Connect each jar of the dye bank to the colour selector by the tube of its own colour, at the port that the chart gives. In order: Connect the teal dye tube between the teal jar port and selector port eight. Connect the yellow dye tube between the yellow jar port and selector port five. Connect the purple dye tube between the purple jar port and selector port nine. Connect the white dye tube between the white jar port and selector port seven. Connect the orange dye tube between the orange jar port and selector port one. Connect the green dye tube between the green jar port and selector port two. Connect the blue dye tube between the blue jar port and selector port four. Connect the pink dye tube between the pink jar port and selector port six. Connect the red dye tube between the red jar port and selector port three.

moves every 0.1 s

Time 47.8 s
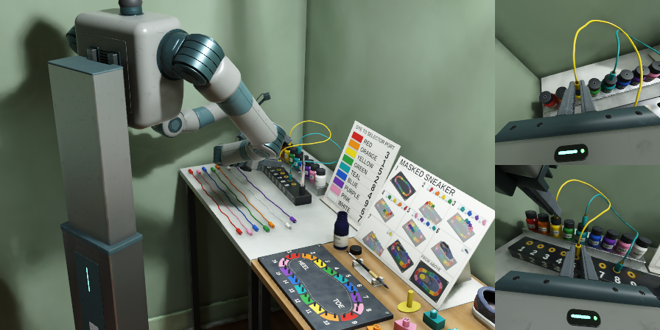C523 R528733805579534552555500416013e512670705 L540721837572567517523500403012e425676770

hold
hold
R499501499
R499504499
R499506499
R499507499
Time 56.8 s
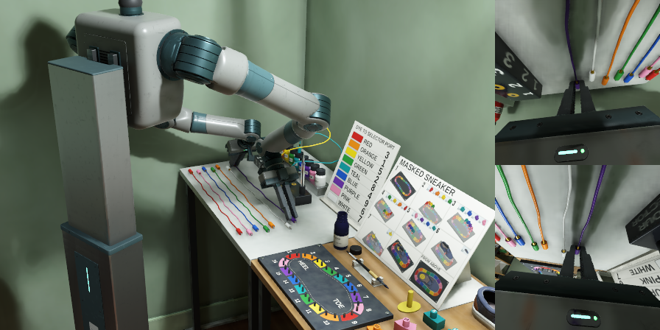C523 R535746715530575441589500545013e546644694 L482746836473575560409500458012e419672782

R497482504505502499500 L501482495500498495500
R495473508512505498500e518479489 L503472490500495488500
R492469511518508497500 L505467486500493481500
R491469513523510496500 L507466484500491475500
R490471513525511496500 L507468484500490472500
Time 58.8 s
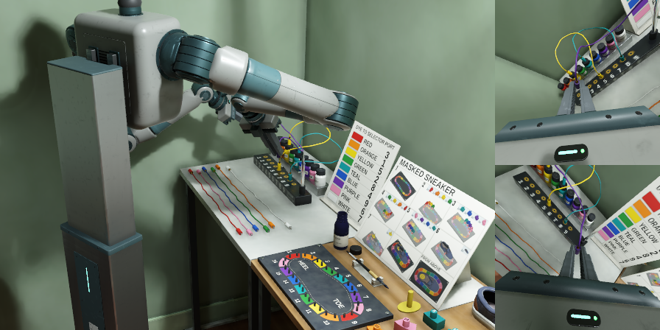C523 R524696745544582536582480446013e561635669 L507693809574559533501547412012e383691767

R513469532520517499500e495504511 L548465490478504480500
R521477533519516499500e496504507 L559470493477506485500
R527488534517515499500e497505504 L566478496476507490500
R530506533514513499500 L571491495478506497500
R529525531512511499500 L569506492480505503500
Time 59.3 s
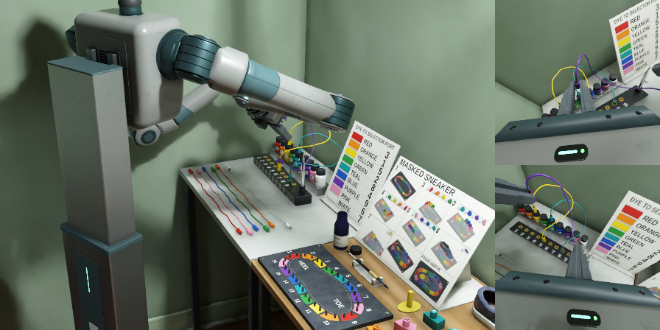C523 R535691761555571544566496425000e559638672 L535684806585553506499513401012e403685772

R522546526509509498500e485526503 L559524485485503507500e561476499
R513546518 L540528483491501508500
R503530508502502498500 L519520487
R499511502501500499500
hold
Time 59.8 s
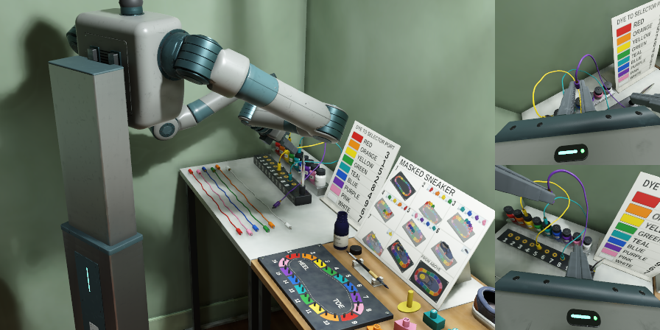C523 R540705767559567544560500420000e554646674 L549692802581559499497502400012e420679771

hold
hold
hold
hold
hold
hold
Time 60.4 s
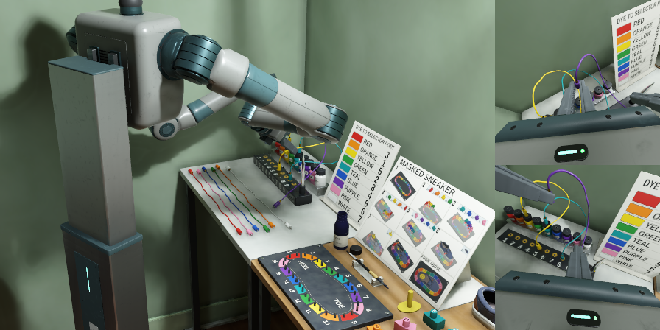C523 R540705767559567545560500420000e554646673 L549692802580559499497502400012e420679771

hold
R495501493499499503527
R490505486497498506500
R484512475495495513500
R479517467493492518500e513490466
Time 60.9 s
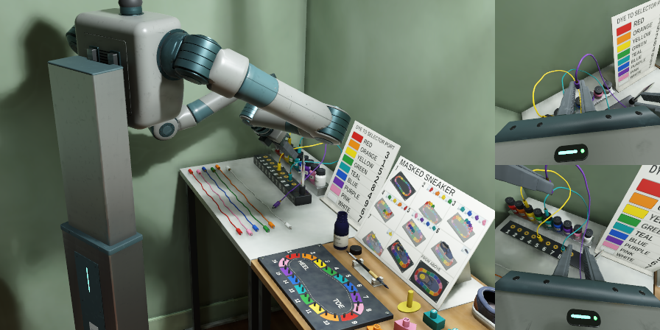C523 R536708761550575544563503423027e556646669 L549692802580559499497502400012e420679771

R478521463490491523500e516484463
R478522464488492524500e514482469
R480522470485494525500
R481521475482496524500
R483521480479499523500
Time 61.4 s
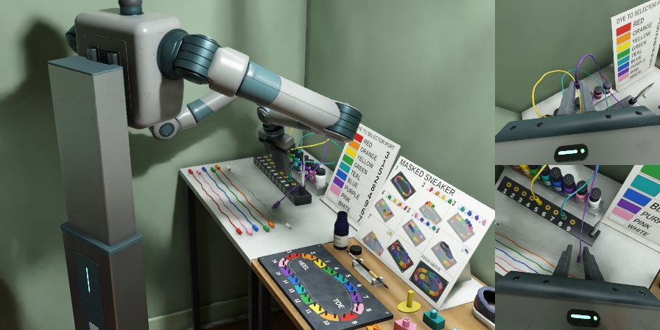C523 R528718747515595528568511427027e561639657 L549692802580560499497502400012e420678771

R484521482478500521500
R486522486477502518500
R487524488477502515500
R491530492481502511500
R495533496487502507500e488513526
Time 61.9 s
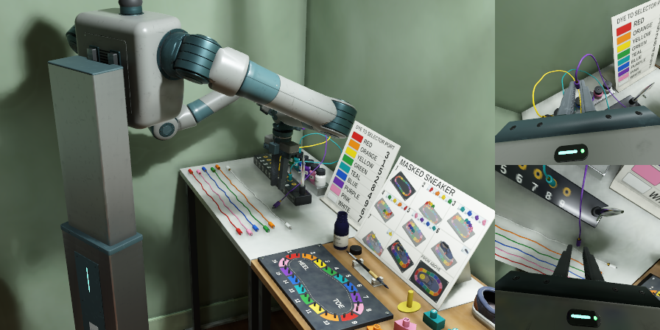C523 R523730742491600496564503423027e559640667 L549692802580560499497502400012e420678771

R498530498493501503500e490512517
R499521499497501501500e493509510
hold
R499503499
hold
hold
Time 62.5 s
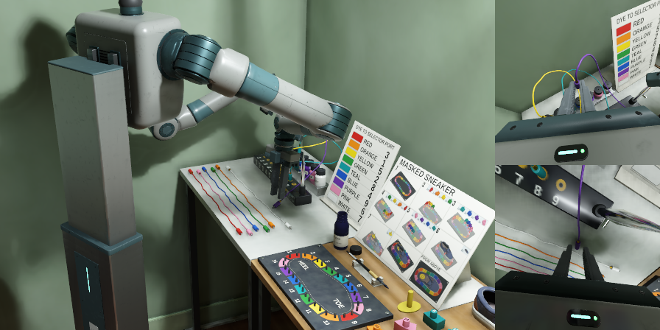C523 R523738741489599492563500422027e556643671 L549692802580560499497502400012e420679771

hold
hold
R499499500
hold
hold
R498503500 L498499500
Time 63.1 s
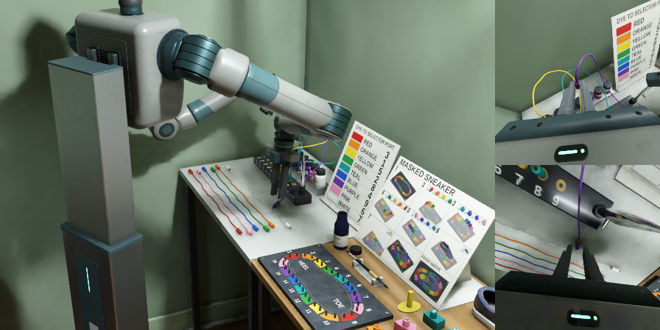C523 R523738741489599492563501422027e556643671 L549692802580560499497502400012e420679771

R498508500500500499500
R498513500
R499515500
R499515500
R499513500
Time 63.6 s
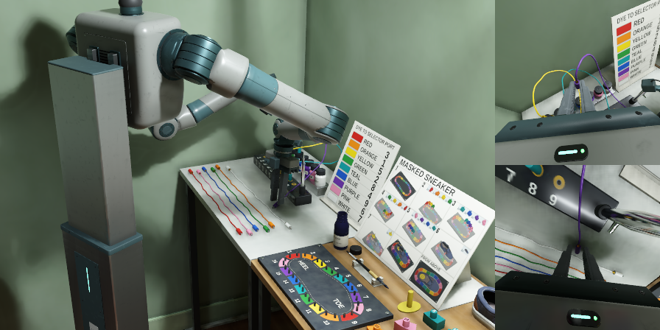C523 R523744742490599492563500422027e555646671 L549692802580560499497502400012e420679771

R499509500
R499505500
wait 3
R499499500500500500473
hold
hold
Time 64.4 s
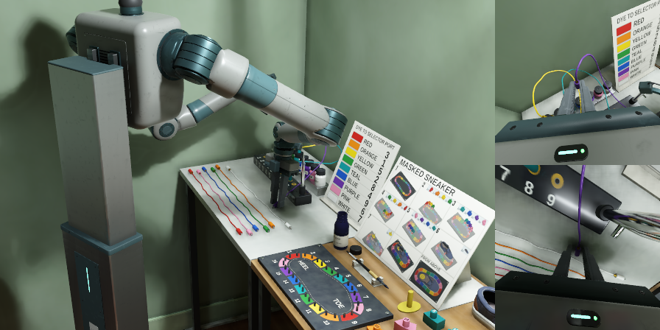C523 R523746742490599492563500422027e554648672 L549692802580560499497502400012e420679771

hold
hold
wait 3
R498491501501499499500 L498497500
R498482502503499498500 L498495500
R497470505510499495500 L498491501499501500500
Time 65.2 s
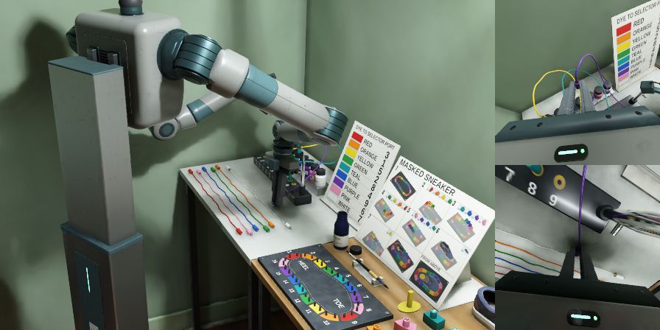C523 R523744742491599493564501423012e554647671 L549692802580560499497502400012e420678771

R497464506517498492500 L498487502498501501500
R497462506522498489500e514488467 L498485503498502501500
R497464505525497488500e510492465 L498484503498502502500
R496466506526498486500 L497486504498502502500
R496466506525498485500 L497486504497501502500
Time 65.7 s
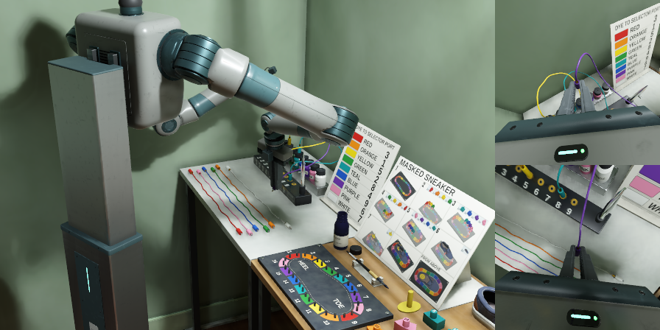C523 R522728745507597525567514428012e559643657 L549686803579561495494499400012e422675775

R496463507524500483500 L497487505498500503500
R496458508523501481500 L497488504498500503500
R496453510521503479500e492515497 L498488504499499504500
R498447513520505478500e490516510 L498488504499498504500
R502443516517507477500e488517524 L498488504500496505500
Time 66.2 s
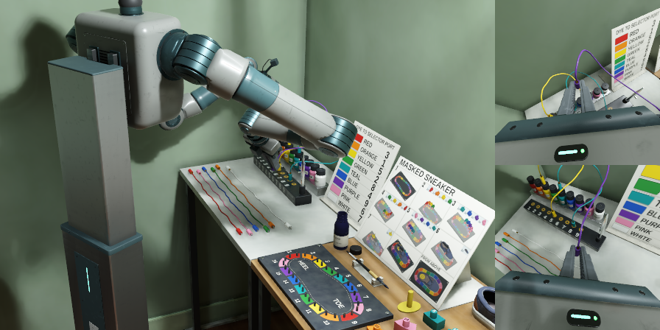C523 R521709749533577555571518432012e557648651 L548681805576565494495496400012e425671779

R509442520514510476500e487515535 L497490505501495505500
R524450526510512477500e489508542 L498493504503494504500
R537464532506514479500e492501542 L499499502504494503500
R543493534501513484500e493501535 L503512496504495501500
R540522532498511490500e489506527 L507525489503496499500
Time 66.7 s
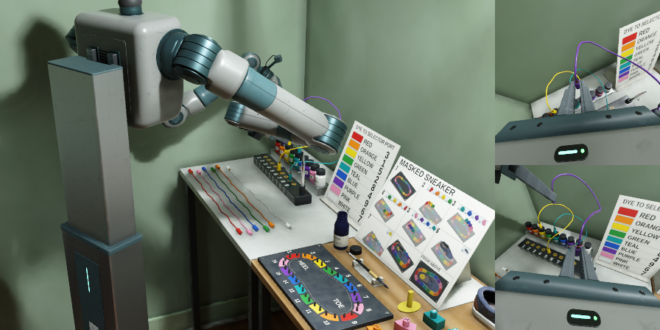C523 R533691761564553556563506422012e552651667 L548680806572569503504500400012e428670778

R528547525497508495500e485515520 L510538483502499497500
R516561519497506498500e480521515 L511545478500501496500
R506567514497504499500e477525513 L511553477500502497500
R500566511e476525511 L510555478499502497500
R498557508498501500500e479521509 L508552482
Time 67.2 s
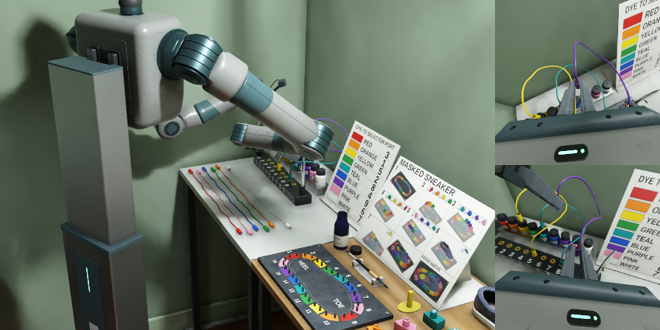C523 R541716770572551547555500416012e544660674 L554701798575567503503501400012e425677768

R497545505e483516506 L505544486499501499500
R497531503 L503531490500501499500
R497519501 L500520494
L499509497
hold
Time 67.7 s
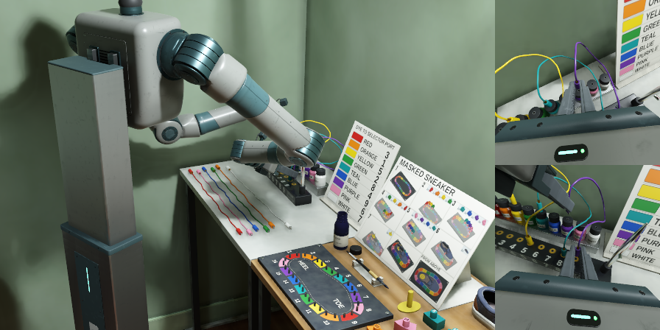C523 R540730771572552546554499416012e538665676 L556715794576565501502500400012e425680764

R499500500 L499500500
hold
hold
hold
hold
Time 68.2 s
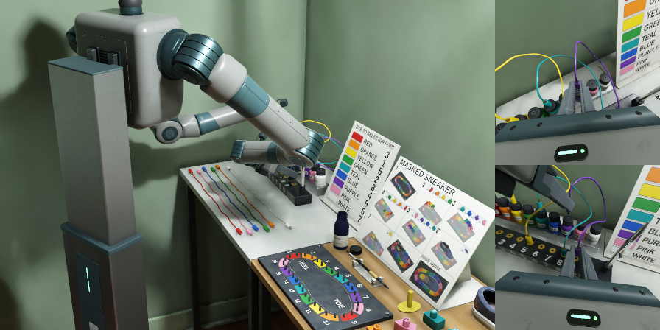C523 R541730772572552546555499416012e538665676 L556716794575566501502500400012e425679764

hold
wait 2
R500501500 L499501500
R500504500501500500500 L499504500499500501500
R500506500 L499506500
R499507499 L499507500
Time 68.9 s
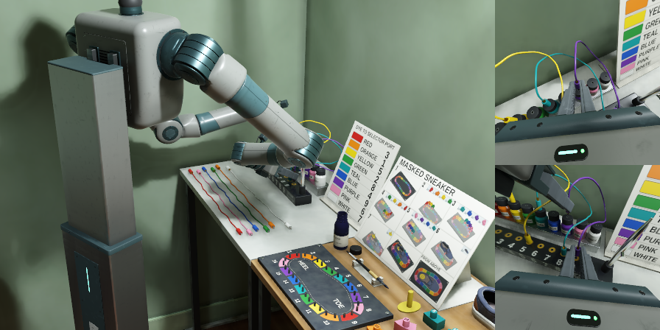C523 R541732772572552547554500416012e538666675 L556718794575566501502499400012e425679764

R498508499 L499507499
R498509499 L498508499
R498509500 L498509499
R499510499 L498510499
R499512499e497502504 L499512499
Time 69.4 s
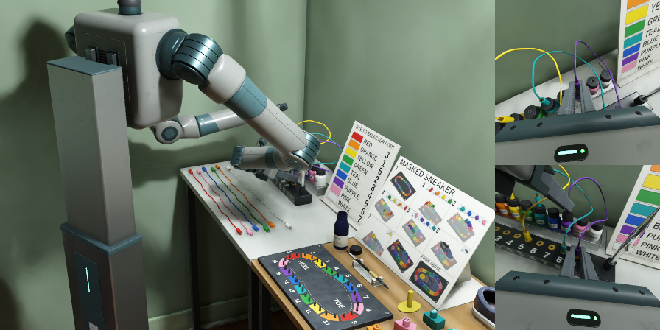C523 R541735772572551547554500416012e536668675 L556720794576565501502500400012e425679763

R499514500 L499514499500500501500
R499514500 L499514499
R499511500 L499514499
hold
R499510499 L499510499
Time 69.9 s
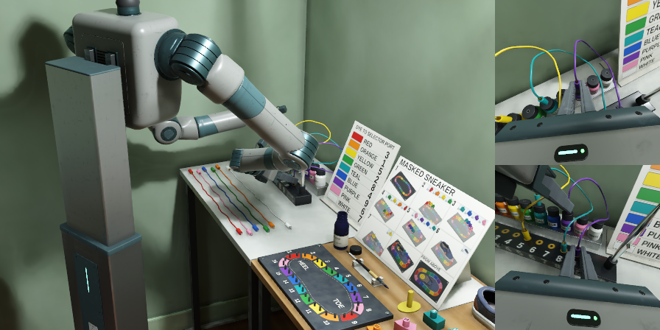C523 R541736772573549547554500416012e535668676 L556722794577564502502500400012e425679763

R499507499 L499506499
R499503499 L499502499
R499500499 L499499499
R499498499 L499497499
R499497499
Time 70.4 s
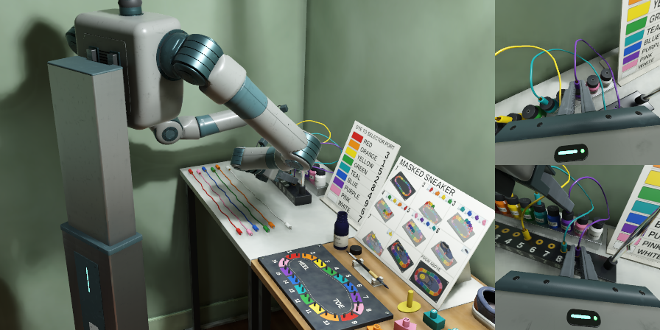C523 R541736772572552547555500416012e536668676 L556722794575566501502499400012e425680763

hold
hold
R499497499500500500510 L498497499500500500510
R499497499500500500509 L498497499500500499509
R498498499
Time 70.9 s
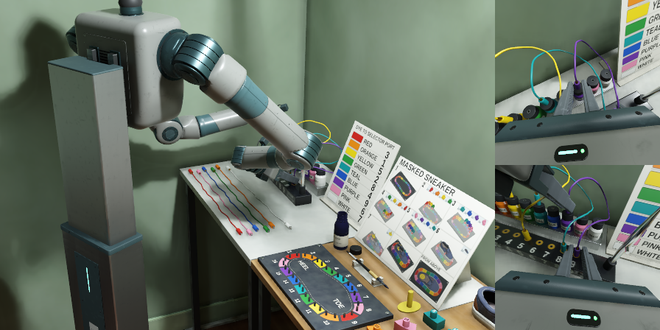C523 R541735771571552547555500416021e537667675 L556721794575566501502500400021e425680763

hold
R498499500 L498498500
R494497497 L493494500500500501500
R487492493 L484488500
R477484485499499500500e501500497 L470475500
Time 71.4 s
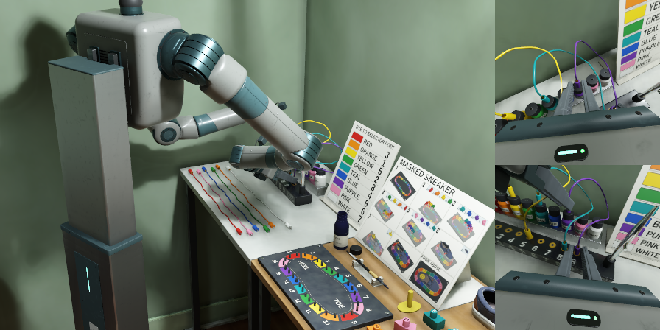C523 R538734770571553547555500416021e536668675 L553718794575566501502500400021e423680763

R469477479497498500500e504498495 L456463500
R469477474493496502500e509494493 L447453499500499500500
R474481472489494503500e513490491 L443450498
R482486470485491505500e519484489 L442449498500498500500
R489490468482489506500 L442451499501499501500
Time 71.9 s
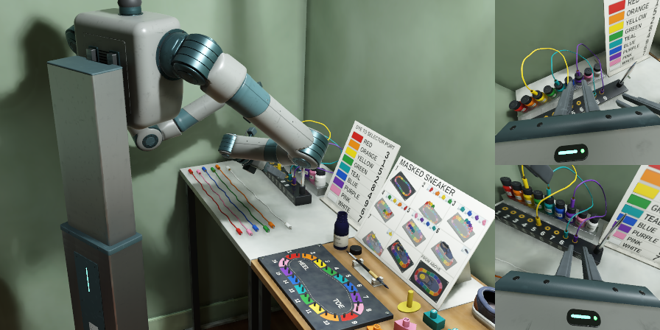C523 R527725758564562545563491422021e541665671 L529698793575566503504500400021e407687766

R495494464479487507500 L445462503506502504500
R499497460476485507500 L449475508512507507500
R501500459474484508500e529466483 L454496514518509509500
R502501459473484509500e527465487 L459513519522510509500e465495522
R503502462473484509500e524466491 L463528523525510511500e466497516
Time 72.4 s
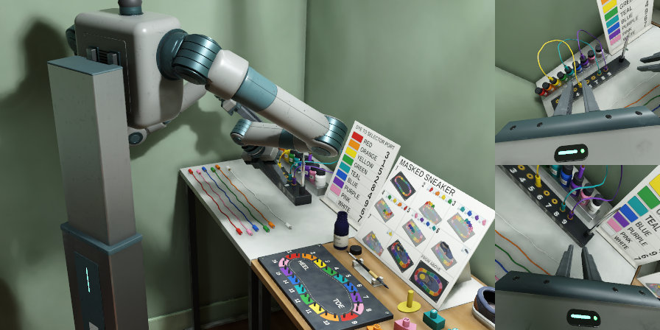C523 R527725741547583530580475446021e553652663 L508693799568572513493523403021e391686775

R503502464473485508500e520470495 L467536523526509514500
R503501467474486508500e516473500 L471538522525506517500
R502501469475487507500e513476504 L475539519524504520500
R503501471476488507500 L478538517522503523500
R502501473477488507500 L481536516520503526500
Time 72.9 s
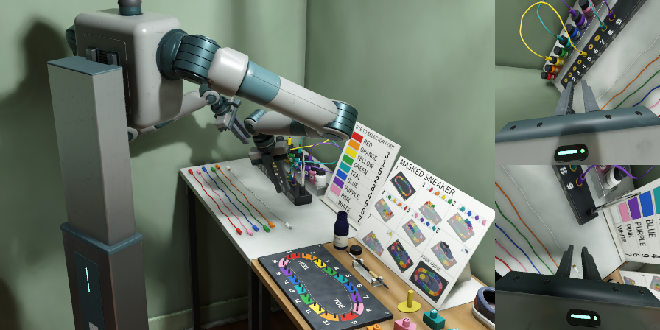C523 R528726727533594505592469476021e560640662 L497711808547580536473552419021e384685780

R502501475478488507500 L482532516516503527500
R501501476478489506500 L483529515514503528500
R501501477478489506500 L482525515511505530500
R501501478478489505500 L482521515509506531500
R501501478478489506500 L482516516506507531500
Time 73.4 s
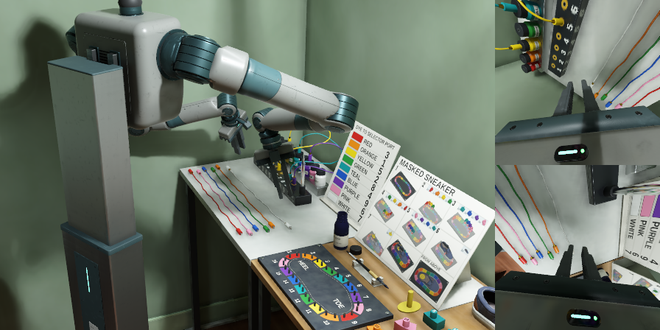C523 R529727717525594478597475503021e561636667 L489723815512586550444548433021e395680785

R501502478478489505500 L483514516505508530500
R501503478478488506500 L482511516504509530500
R500505478478488506500 L481510516503510530500
R500508479478488506500 L480510515502512529500
R500512480479489505500e488508525 L481513515501512527500
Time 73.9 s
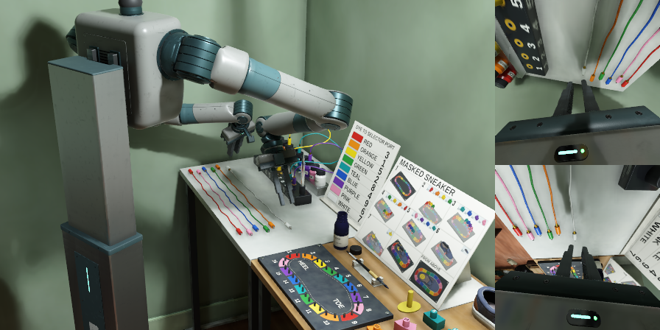C523 R530730707523584451596489527021e558637675 L481729823481581556418518446021e408673789

R500518484481490505500 L483519512500512523500
R500522488485492504500 L487523509501510518500
R500522493490494503500 L491522505501507511500
R500517496495497501500 L495517502501504506500
R499509498498498500500 L498509500
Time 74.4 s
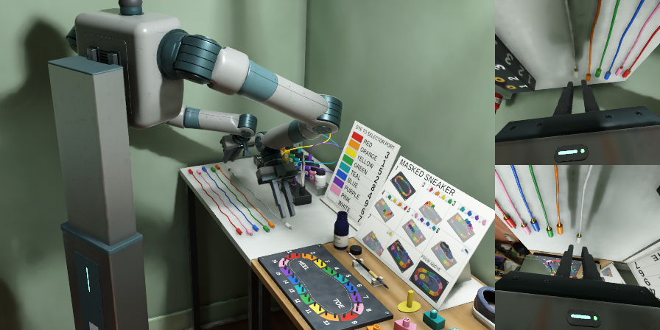C523 R531738703525575439593500537021e553642683 L477738826471575559410500456021e413671788

hold
R499500500
hold
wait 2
R499502500 L499503499
R500506500 L499507499
